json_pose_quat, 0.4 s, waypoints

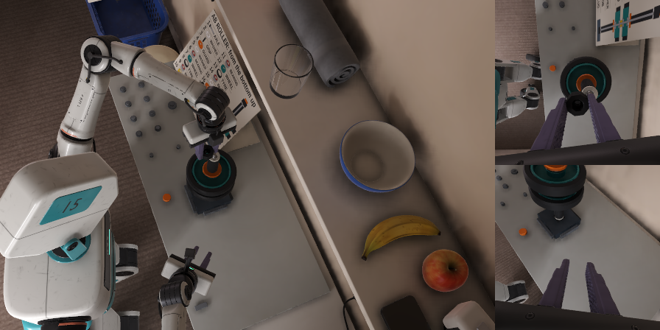R 387 -3 215, 31 53 -79, 87 -50 1, 29. L 414 244 386, 0 0 -100, 92 39 0, 37. Base. Camera 312 -303 1586, 16 38 -91, 99 -11 13
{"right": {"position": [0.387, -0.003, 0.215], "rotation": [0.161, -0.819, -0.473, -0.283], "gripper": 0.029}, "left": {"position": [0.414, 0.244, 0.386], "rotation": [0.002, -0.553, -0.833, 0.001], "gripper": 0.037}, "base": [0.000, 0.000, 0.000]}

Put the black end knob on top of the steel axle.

{"left": {"position": [0.437, 0.251, 0.373], "rotation": [0.002, -0.536, -0.844, 0.001], "gripper": 0.027}}
